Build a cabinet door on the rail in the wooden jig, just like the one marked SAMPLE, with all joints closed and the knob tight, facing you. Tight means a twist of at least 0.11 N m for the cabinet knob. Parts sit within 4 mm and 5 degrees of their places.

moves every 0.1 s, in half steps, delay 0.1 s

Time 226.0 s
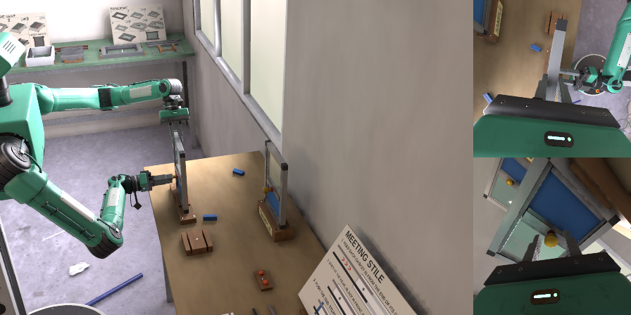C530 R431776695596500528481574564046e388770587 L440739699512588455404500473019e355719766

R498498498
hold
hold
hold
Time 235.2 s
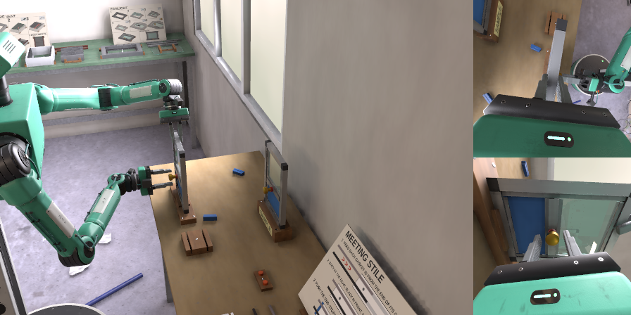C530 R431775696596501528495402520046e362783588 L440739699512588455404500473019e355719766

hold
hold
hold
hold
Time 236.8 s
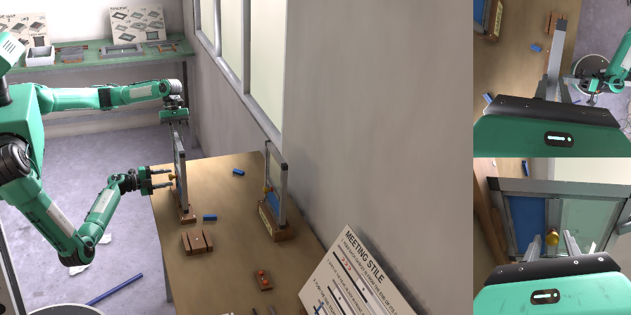C530 R431775696596500528493403525046e363783588 L440739699512588455404500473019e355719766

R501498496407500473500
R500496498396500470500e543482496
R498496498394500470500
R499496496394500470500
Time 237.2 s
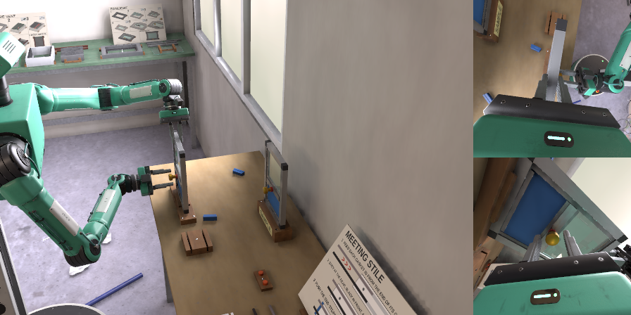C530 R431775696596500528478439576046e369780587 L440739699512588455404500473019e355719766

R501498496394500470500e543478498
R500498498396500470500
R500498498396500470500e545474500
R498498498394500470500
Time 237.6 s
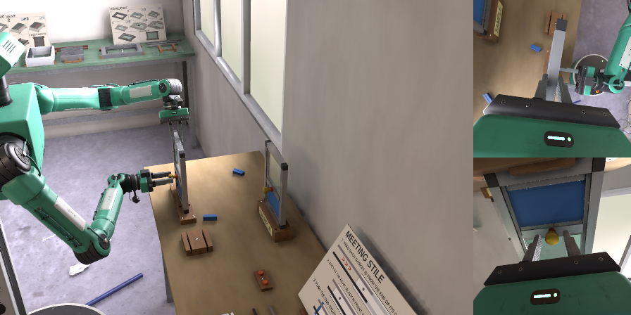C530 R432775696596500528472514595046e378776586 L440739699512588455404500473019e355719766

R498498498396500470500e544472502
R498498498396500470500
R501498496396500470500
R501498496394500470500e544466506
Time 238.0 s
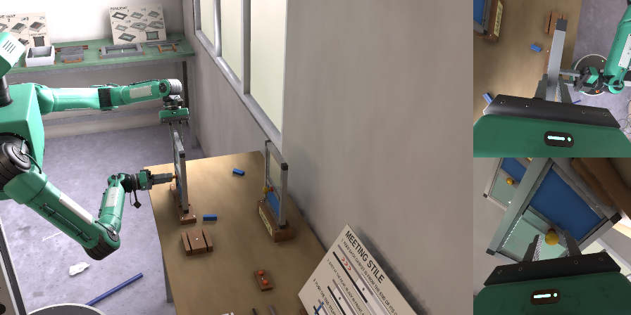C530 R431775696596500528483580557046e386771587 L440739699512588455404500473019e355720766

R499500496396500470500
R501498496396500468500e544460512
R500500498394500470500
R500500498396500470500e540456516
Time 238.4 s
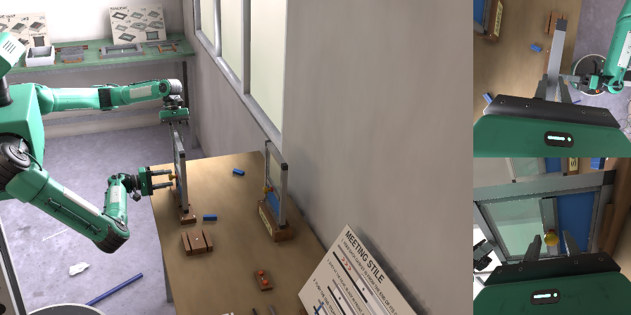C530 R431776695596500528504599485046e395764588 L440739699512588455404500473019e355720766

R498500498396500470500
R499498496394500470500
R498498498396500470500e536452523
R500498498396500470500
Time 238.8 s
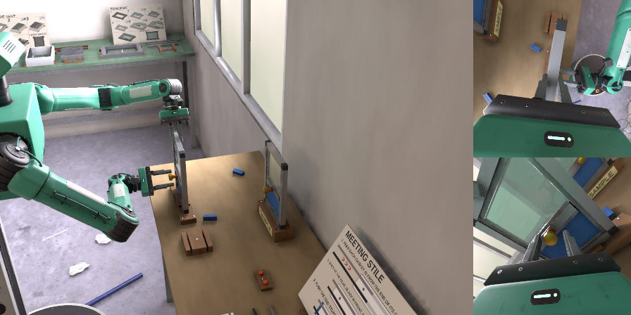C530 R431776695596500529523558422046e403755591 L440739699512588455404500473019e355719766

R500498498396500470500
R500498498394502470500e529446532
R498498498396502470500
R498496500396500470500
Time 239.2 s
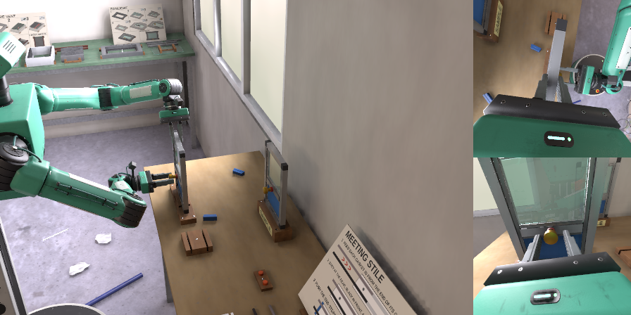C530 R432776695596500529528483406046e409744597 L440739699512588455404500473019e355719766

R498498498396500470500e521440539
R500496498396500470500
R500496498398502471500
R498496500396502470500
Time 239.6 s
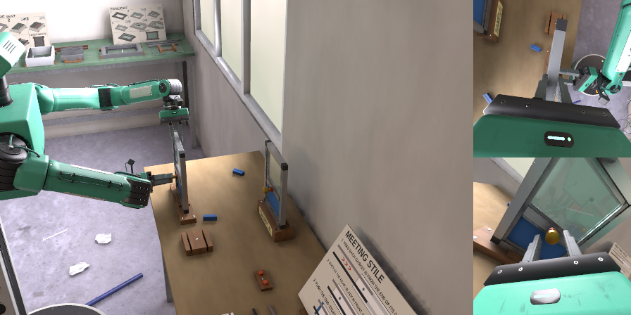C530 R431776695596500529516418446046e414732605 L440739699512588455404500473019e355719766

R498496500399502473500
R498496500415502478500
R498496498436500482500
R498498498463500489500
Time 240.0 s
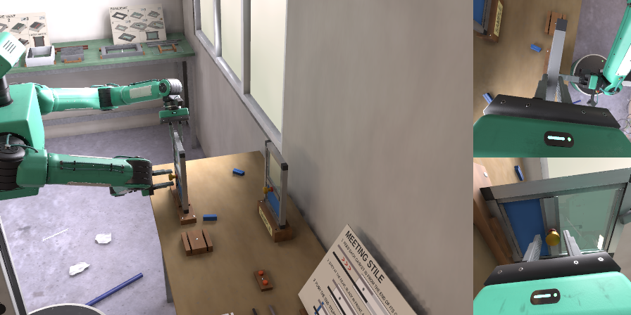C530 R431776696596500528496401513046e415721614 L440739699512588455404500473019e355719766

hold
hold
hold
hold
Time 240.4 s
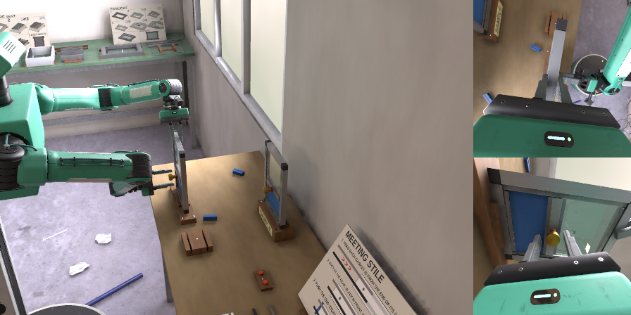C530 R431776696596500529491405529046e415718616 L440739699512588455404500473019e355719766

hold
hold
hold
hold
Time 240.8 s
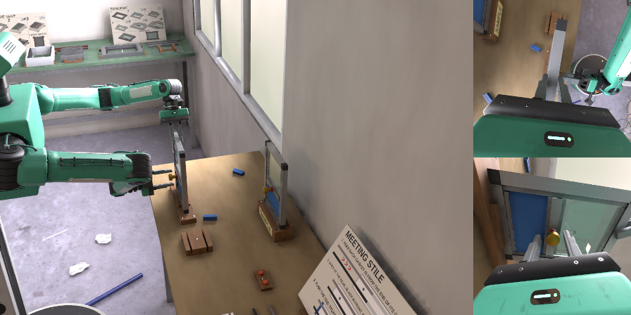C530 R431776696596500529492404528046e415718616 L440739699512588455404500473019e355719766

hold
hold
hold
hold
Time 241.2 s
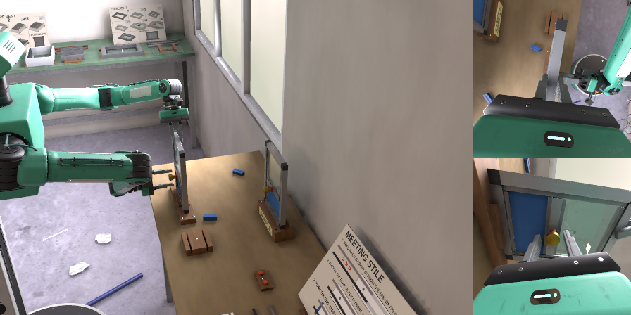C530 R431776696596500529492404528046e415718616 L440739699512588455404500473019e355719766

hold
hold
hold
hold
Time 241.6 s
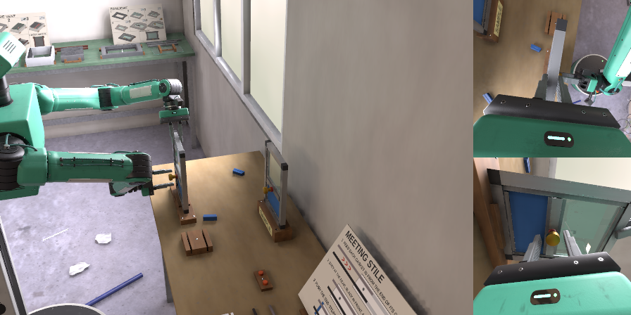C530 R431776696596500529492404528046e415718616 L440739699512588455404500473019e355719766

hold
hold
R498498498500500500477
hold
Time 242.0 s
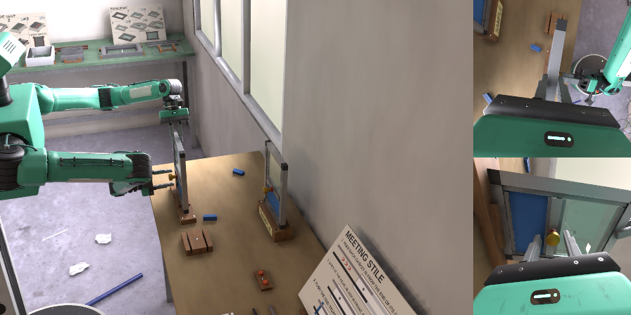C530 R431776696596500529492404528046e415718616 L440739699512588455404500473019e355719766

hold
hold
hold
R498498498515500505494
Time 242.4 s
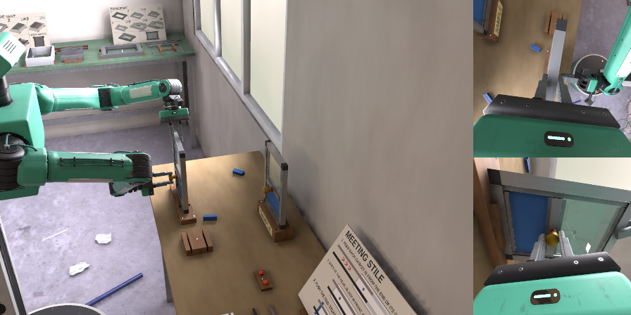C530 R431776696596500528492404528027e415718616 L440739699512588455404500473019e355719766

R499498496537500511500
R499498496564500518500
R499498496587500524500e499548463
R499500496602500529500
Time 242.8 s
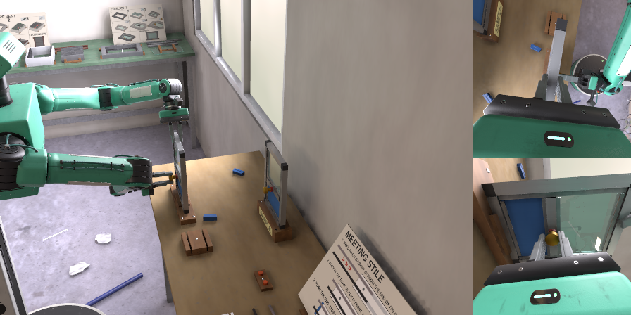C530 R431776696596501529499400504027e415722612 L440739699512588455404500473019e355719766

R499500494606500530500
R499502494604500530500
R499502496604500530500
R499502496604500530500e480556466
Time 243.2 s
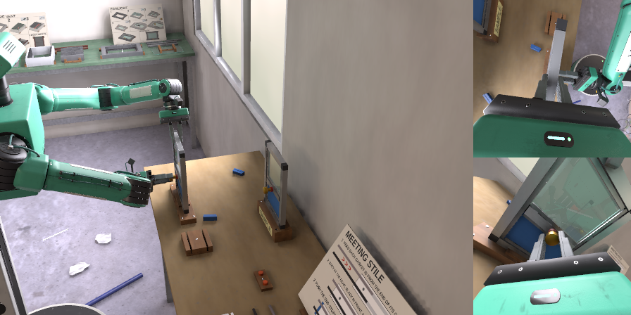C530 R431776696596500529519426436027e413734603 L440739699512588455404500473019e355719766

R497502495604500532500
R497500495604500532500
R497500495606500530500
R497500495606500530500e466552475
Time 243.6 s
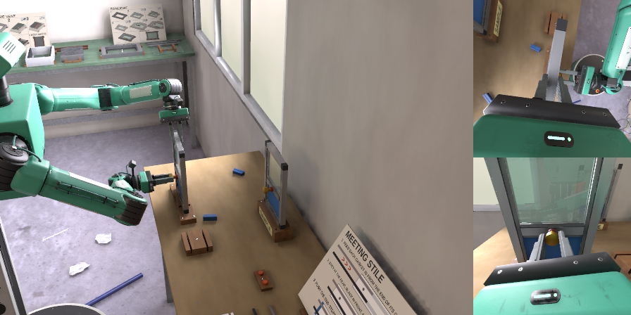C530 R432776696596500529529495404027e409746596 L440739699512588455404500474019e355719766

R497500495606502532500
R496500497606502532500e464546483
R496500497604502532500
R496500497604500532500
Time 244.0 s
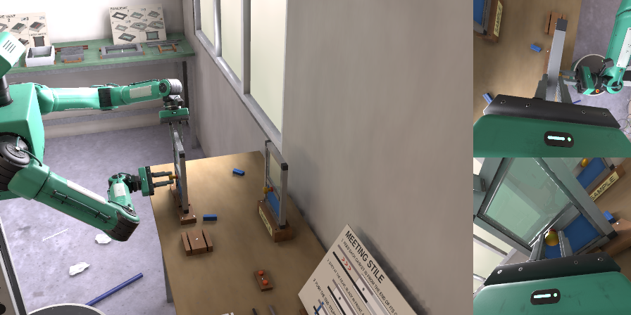C530 R432776695596500529521568430027e402756591 L440739699512588455404500474019e355719766

R494500497606500532500e459542488
R494498497606502532500
R494498499606500532500
R494498499606500532500e458534496
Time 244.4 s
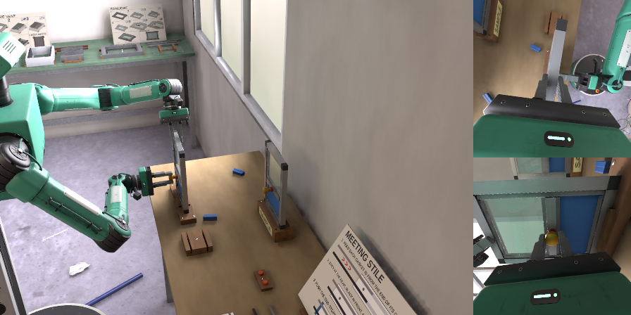C530 R432775695596500529501600497027e393765588 L440739699512588455404500474019e355720766

R494498499606500532500
R494498499604500532500e459528501
R494498499606500530500
R494498501606500530500e459526503
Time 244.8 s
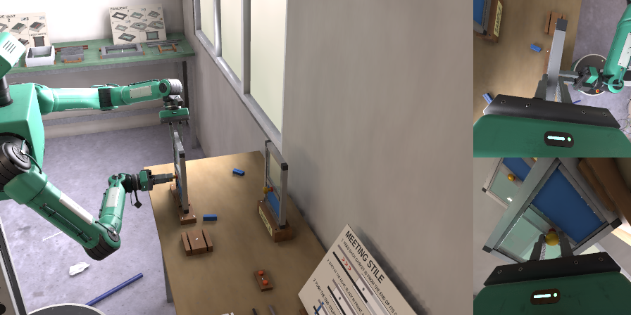C530 R432775695596500528480573566027e385772586 L440739699512588455404500474019e355719766

R494498501606500532500
R494498501604500532500e460522505
R494498499606500530500
R492498499606500530500e460518505
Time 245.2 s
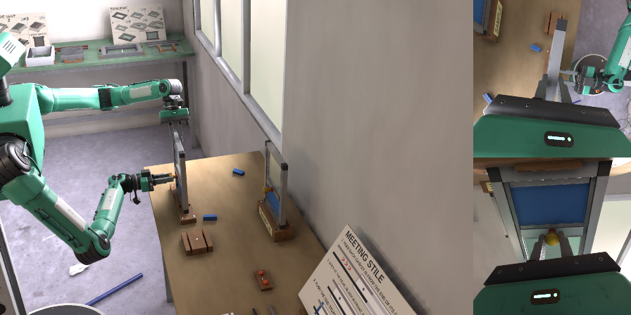C530 R432775695596500528472502596027e376777586 L440739699512588455404500474019e355720766

R492498499606500532500e460516507
R492498499606500532500e462514509
R492500501606500532500e462514509
R492500501595500528500e466512510
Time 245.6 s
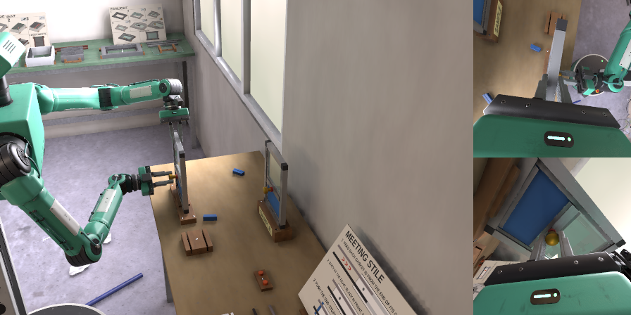C530 R432775695596500528480430569027e368781587 L440739699512588455404500474019e355719766

R492500501575500522519e472510507
R492500501548500515500
R494500499521500508500
hold
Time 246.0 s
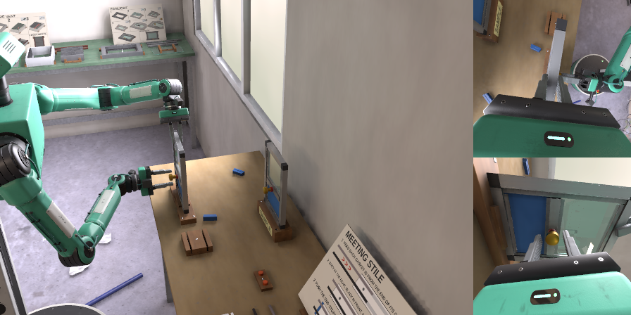C530 R432775696596500528494403522046e362783588 L440739699512588455404500473019e355719766

hold
hold
R498496498477498494500
R498496498450498485500
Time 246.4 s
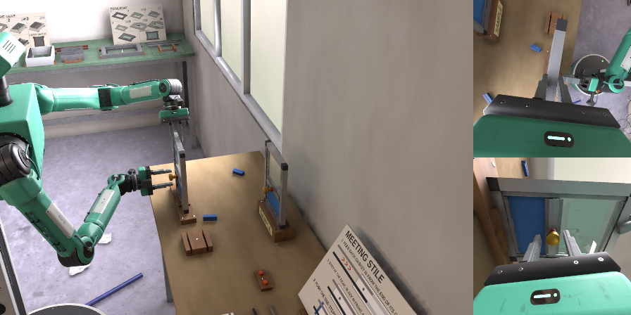C530 R432775696596501528495402521046e362783588 L440739699512588455404500473019e355719766

R498498498423500477500e531488498
R498498498405500472500
R500496498396500468500
R498498498394500468500e541482497
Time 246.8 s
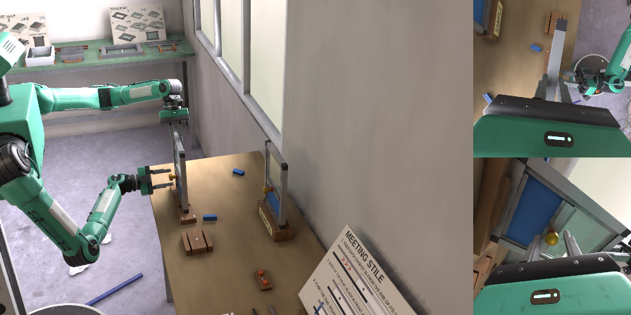C530 R431775696596500529479432571046e367781587 L440739699512588455404500473019e355719766

R499498496394500470500
R501498496394500470500e545478498
R500498498394500470500
R500496498394500468500e544476502
